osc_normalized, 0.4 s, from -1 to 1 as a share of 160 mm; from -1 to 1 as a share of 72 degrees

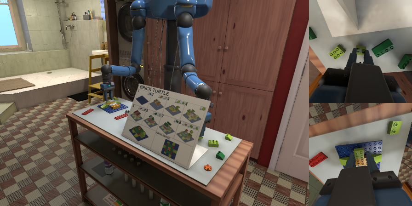R 463 -180 59, 1 0 -100, -100 3 -1, 35. L 458 583 52, 0 0 -100, -31 -95 0, 24. Base. Camera 1271 968 554, -71 -60 -36, -65 76 0

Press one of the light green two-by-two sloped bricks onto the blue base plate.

[-0.383, -0.187, 0.068, 0.001, 0.002, 0.471, 0.35, -0.009, -0.350, 0.165, 0.001, -0.001, 0.014, 0.71, 0.000, 0.000, 0.000]
